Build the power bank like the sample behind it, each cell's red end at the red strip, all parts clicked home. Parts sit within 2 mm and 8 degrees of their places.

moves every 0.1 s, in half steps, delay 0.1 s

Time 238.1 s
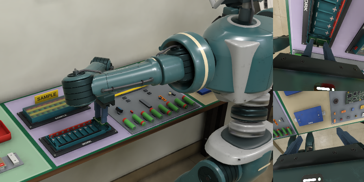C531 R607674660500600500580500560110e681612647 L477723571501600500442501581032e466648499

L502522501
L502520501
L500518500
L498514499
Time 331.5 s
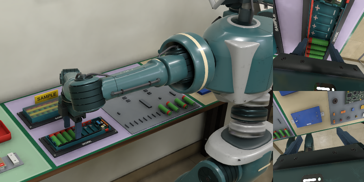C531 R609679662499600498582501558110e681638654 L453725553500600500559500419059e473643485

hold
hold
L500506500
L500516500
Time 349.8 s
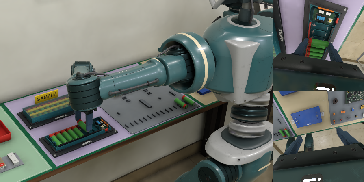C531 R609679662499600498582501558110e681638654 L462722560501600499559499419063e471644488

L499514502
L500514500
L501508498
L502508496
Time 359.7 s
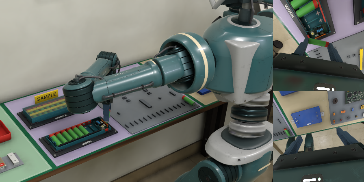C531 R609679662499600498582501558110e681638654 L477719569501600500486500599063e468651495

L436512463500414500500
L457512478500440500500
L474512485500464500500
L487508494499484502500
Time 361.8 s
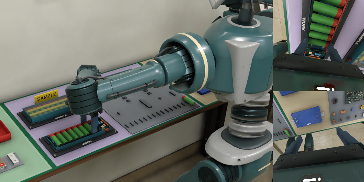C531 R609679662499600498582501558110e681638654 L467727563501600500441501581063e470649491

hold
hold
L500498500
L500490500
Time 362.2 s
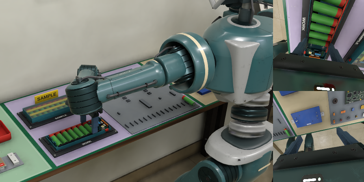C531 R609679662499600498582501558110e681638654 L467727563501600500441501581068e470649491

L500482500500500500480
hold
hold
L500500500
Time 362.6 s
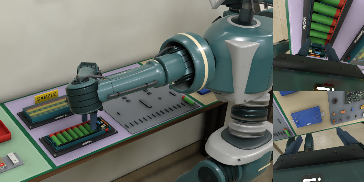C531 R609679662499600498582501558110e681638654 L467724563501600500441501581048e470648490

L500502500
L500510500
L500520500
L499528502
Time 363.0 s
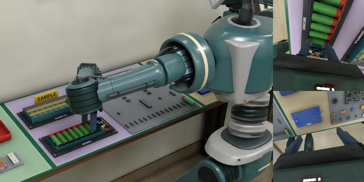C531 R609679662499600498582501558110e681638654 L467726563501600500441501581048e470649491

L499530502
L500534500
hold
hold
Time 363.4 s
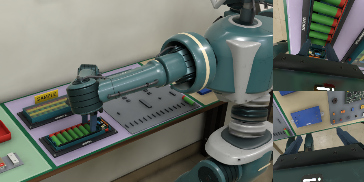C531 R610679662499600499581502558110e681638654 L467726563501600500441501581048e470649491

hold
L500508500
L503484504501504498500
L519474511501520498500
L542470524500542500527
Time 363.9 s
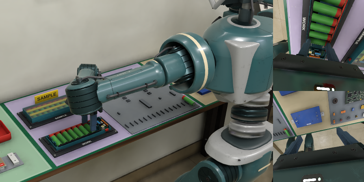C531 R609679662500600498582501558110e681638654 L467724564502600500443501582048e469649491

L566478538500568500500
L582486547500588500500e481528549
L599490558502598501500e478536569
L612492564502600501500e477544591
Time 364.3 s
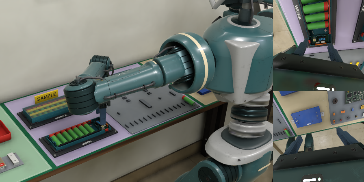C531 R609679662500600499582501558110e681638654 L479720570501600499484501599068e467653497

L615496565500598500500e483554611
L619496567500600500500
L617496566501598498500
L616498568501598498500
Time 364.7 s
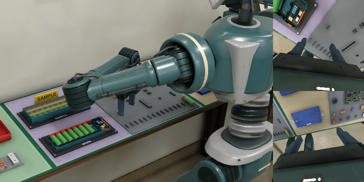C531 R609679662500600498582501558110e681638654 L503719584500600499554500584075e464663520

L616502568500598500500
L617502566500598500500
L617502566501598498500
L621504568501600498500
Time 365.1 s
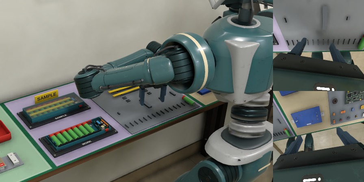C531 R609679662500600499582501558110e681638654 L528719598500600499596500528075e470671550

L619508567501598498500
L613510564501598498500
L594510553501594498500
L570510539501584498500
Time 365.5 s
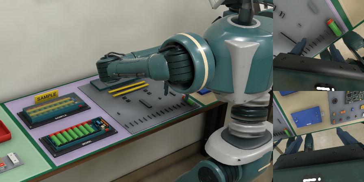C531 R609679662500600499582501558110e681638654 L555721613500600499586500449075e490671581

L545512526501562498500
L529512518501538498500
L514508509501516498500
hold
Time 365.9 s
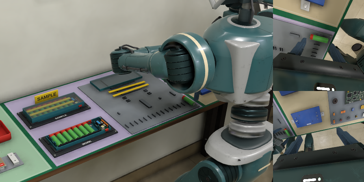C531 R609679662500600499582501558110e681638654 L564723618500600499560499420075e495670586

hold
hold
hold
L500508500
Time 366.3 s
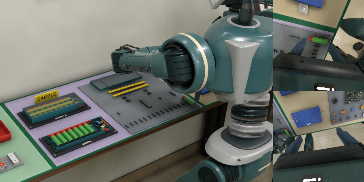C531 R609679662499600498582501558110e681638654 L564723618500600499559499419075e495670586

L500516500
L500522500
L498524499
L498516499
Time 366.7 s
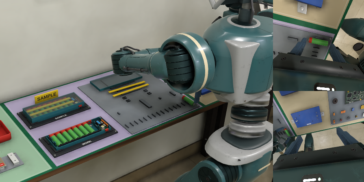C531 R609679662499600498582501558110e681638654 L564727618500600499559499419075e496671585

L500506500
hold
L501500498500502500460
L500500500500502500460
L500500500500500500460
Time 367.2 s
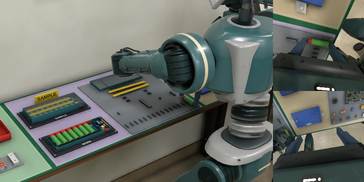C531 R609679662499600498582501558110e681638654 L564728618501600499559499419075e496672585

hold
hold
L500500500500500500460
L500500500500500500460
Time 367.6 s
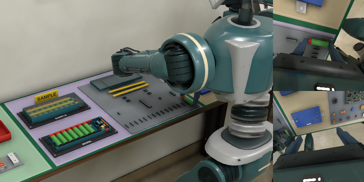C531 R609679662499600498582501558110e681638654 L564728618501600499559499419064e496672585

L500500500500500500490
L500500500500500500490
L500500500500500500490
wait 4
L500478500
L498458499
L483458490
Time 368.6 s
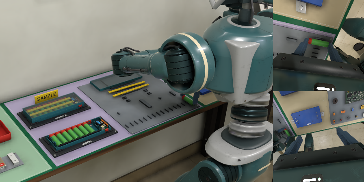C531 R609679662499600498582501558110e681638654 L564726618500600499559499419063e495671586

L461472479
L438482467
L421486456
L404488446
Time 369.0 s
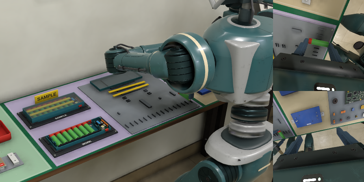C531 R609679662499600498582501558110e681638654 L554719613501600500559499419063e484667578

L394492439
L390494437
L388496438499500502500
L388498438
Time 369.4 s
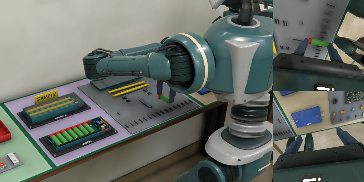C531 R609679662499600498582501558110e681638654 L532717600501600500559499419063e468662554

L387498436
L388500436
L388502436
L388504436
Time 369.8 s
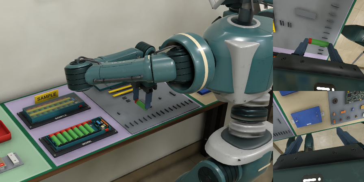C531 R609679662499600498582501558110e681638654 L511717589501600500559499419063e462657532

L386504437
L386506437
L392510438
L409512449
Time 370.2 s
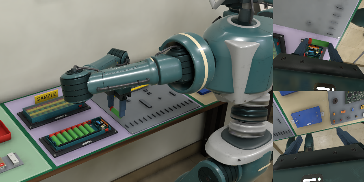C531 R609679662499600498582501558110e681638654 L488718576501600499559499419063e464650505

L434512462
L456512477
L472512485
L488508492
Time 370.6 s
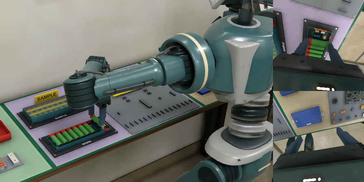C531 R609679662499600498582501558110e681638654 L472721567501600499559499419063e468647494

hold
L500500500
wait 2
L500506500
L500512500
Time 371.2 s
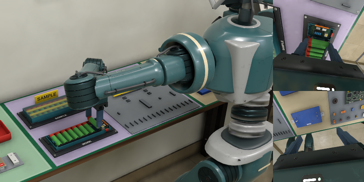C531 R609679662499600498582501558110e681638654 L471722566501600499559499419063e468647494

L501512498
L504508497
L503508499
L500510500
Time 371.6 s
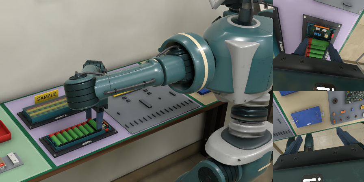C531 R609679662499600498582501558110e681638654 L471724566500600500559499419063e468647494

L500512500
L500510500
L499506502
hold
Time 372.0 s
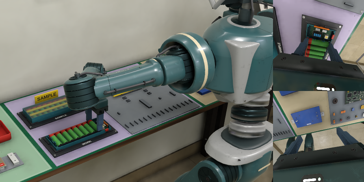C531 R609679662499600498582501558110e681638654 L471727566501600499559499419063e468648495

hold
L500500500
L500500500500500500510
L500500500500500500505
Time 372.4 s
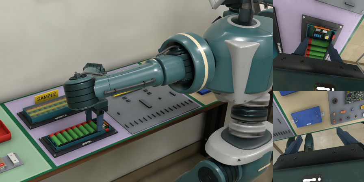C531 R609679662499600498582501558110e681638654 L471727566501600499559499419064e468648495

L500498500
L500490500
L500482500500500500480
L500486500
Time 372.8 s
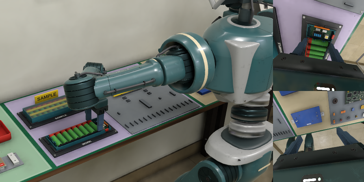C531 R609679662499600498582501558110e681638654 L471725566501600499559499419059e468647494

hold
hold
L500502500
L500510500
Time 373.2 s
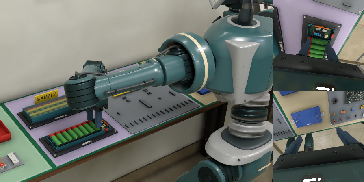C531 R609679662499600498582501558110e681638654 L471724566501600499559499419048e468647494

L500520500
L500528500
L500530500
L498534499
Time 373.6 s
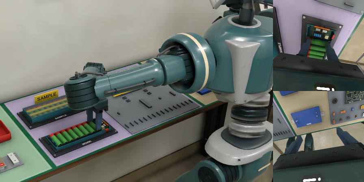C531 R610679662499600499581502558110e681638654 L471726566500600499559500419048e468648495

hold
hold
hold
L500508500
L501484503501500498500
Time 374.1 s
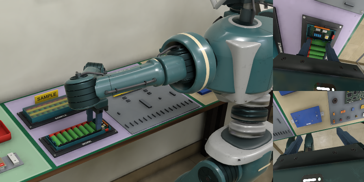C531 R609679662499600498582501558110e681638654 L471726566500600499559499419048e468648495

L510472520e493490510
L521468541502500501467
L536476565
L545486583
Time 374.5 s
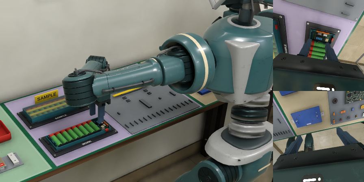C531 R609679662499600499582501558110e681638654 L475721574501600500559499419036e465648501

L553490602
L559492614
L563494620
L562498617
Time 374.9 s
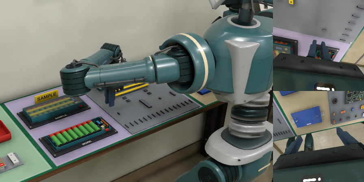C531 R609679662500600499582501558110e681638654 L486719594500600499559499419015e461652520

L564500618
L562502617e529514631
L564506618e540508627
L562510613
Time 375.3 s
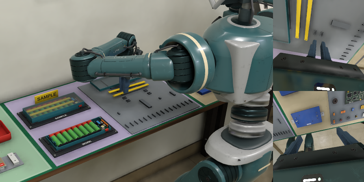C531 R609679662500600499582501558110e681638654 L499719619500600499559499419015e464657548

L551512595
L537512572
L524514547
L514514527
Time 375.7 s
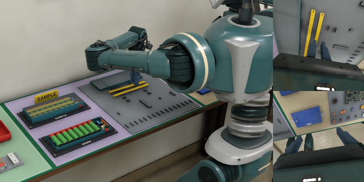C531 R609679662500600498582501558110e681638654 L509722638500600499559499419015e476659571

L505510513
hold
L500500500
hold
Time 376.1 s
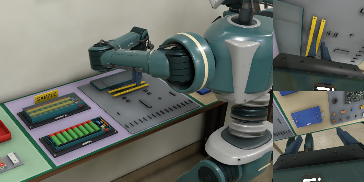C531 R609679662499600498582501558110e681638654 L510723639500600500559499419015e477660572

hold
L495508497
L492516494
L490522493
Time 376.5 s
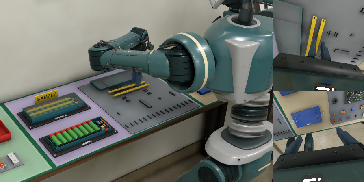C531 R609679662499600498582501558110e681638654 L510724639500600500559500419015e477660572

L494522495
L497524496
L499522497
L500512500
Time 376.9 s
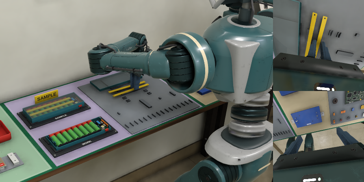C531 R609679662499600498582501558110e681638654 L508729638500600500559499419015e477662571

hold
hold
L500500500500500500485
hold
hold
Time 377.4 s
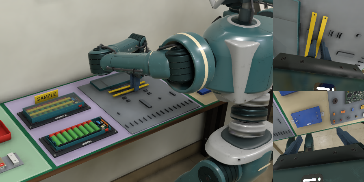C531 R609679662499600498582501558110e681638654 L509730638500600500559500419014e477663571

hold
hold
hold
L500484500
L499468497
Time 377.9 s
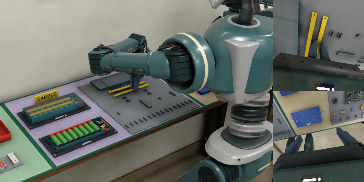C531 R609679662499600498582501558110e681638654 L509729638500600500559500419010e477662571

L488464483
L477472465
L463478443
L450482423
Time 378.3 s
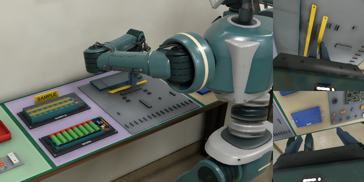C531 R609679662499600498582501558110e681638654 L504722631500600500559500419010e471659563

L440486408
L431490397
L429494393
L429496392
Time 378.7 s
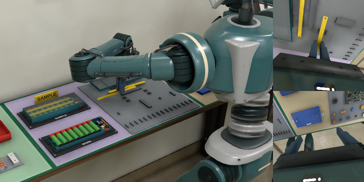C531 R609679662499600498582501558110e681638654 L492720613500600500559500419010e464657547

L431498393
L429500392
L429502392
L429504393
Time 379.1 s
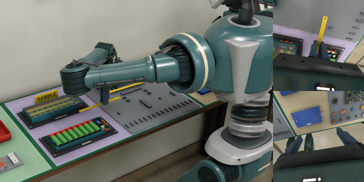C531 R609679662499600498582501558110e681638654 L477720591501600500559500419010e461653520

L429508392
L432510395
L443510414
L456512438
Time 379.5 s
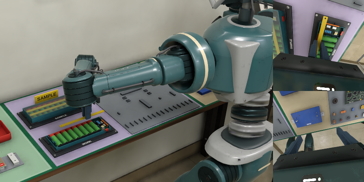C531 R609679662499600498582501558110e681638654 L461722567501600500559500419010e468646494

L473514459
L483514474
L493508488
L497504496
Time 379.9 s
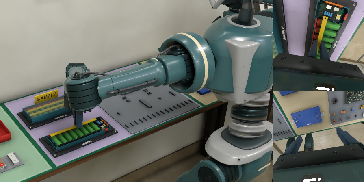C531 R609679662499600498582501558110e681638654 L457724560501600500559500419010e470645490

hold
L500500500
L500500500
L499506502
L499510502
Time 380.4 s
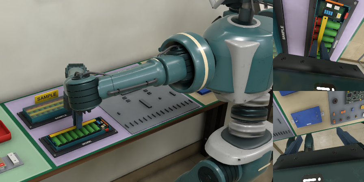C531 R609679662499600498582501558110e681638654 L457725560501600500559500419010e470645490

L500510500
L500504500
hold
hold
L500500500500500500510
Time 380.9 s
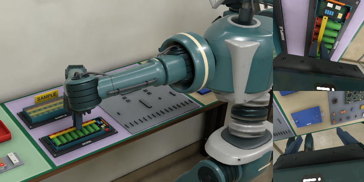C531 R609679662499600498582501558110e681638654 L457726560501600500559499419010e470645490

L500500500500500500505
hold
hold
L494498495
L480492486
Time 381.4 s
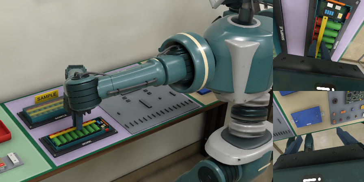C531 R609679662499600498582501558110e681638654 L457726560501600500559499419015e470645490

L475490488
L479494503
L488504512
L494512508
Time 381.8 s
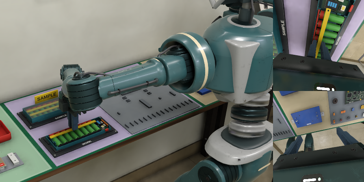C531 R609679662499600499582501558110e681638654 L452724560501600500559500419015e470645491

L497520501
L500528500
L500534500
hold
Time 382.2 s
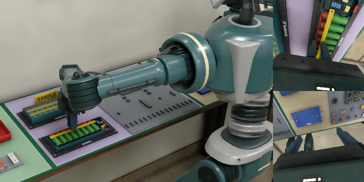C531 R609679662499600499582501558110e681637654 L452726560500600500559500419016e469646491

L501534498
hold
hold
L501510498
L502490501
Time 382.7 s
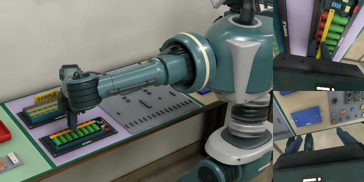C531 R610679662499600499582502558110e682638654 L452726560501600499559499419015e469646491

L510478516
L523472535
L537478557500502500500
L545486574e475510559
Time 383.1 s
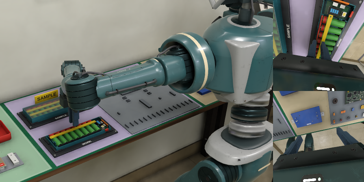C531 R609679662499600499582501558110e681638654 L455721565501600500559499419015e467647495

L553490589
L561490600
L566494604500502500500
L564496603
